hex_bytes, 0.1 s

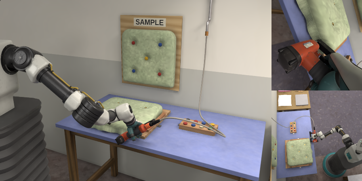R 3 727 1275, 34 92 -21, 12 18 98, 22, tips 25 40 91, 13 112 121, 6 42 84, -11 43 78, -25 43 61. Base. Camera 749, 0 32 95, 100 1 0

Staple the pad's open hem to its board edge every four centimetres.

800800800800800800EC1800800800800800800800800800800800800800800800804800802
